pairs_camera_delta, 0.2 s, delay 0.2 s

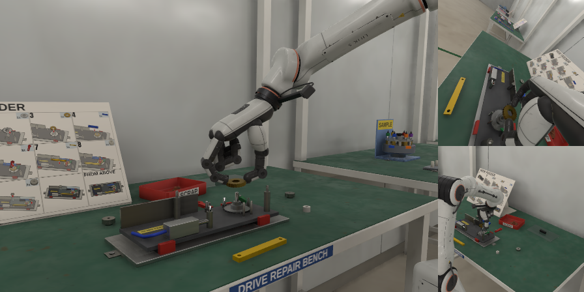R 37 85 781, -1 99 12, -97 2 -25, 19, tips 24 39 155, 25 95 156, 9 64 89, -14 60 80, -31 60 72. Camera 259, 0 -99 -12

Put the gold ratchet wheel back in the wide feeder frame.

position x=+0 y=+8 z=+0 rotation rx=-0.5 ry=-0.1 rz=-0.1 grip=-16 thumb thumb_x=+3 thumb_y=+22 thumb_z=-10 index index_x=+3 index_y=-20 index_z=-9 middle middle_x=+0 middle_y=-1 middle_z=+0 ring ring_x=+0 ring_y=+0 ring_z=+0 little little_x=+1 little_y=+0 little_z=+0
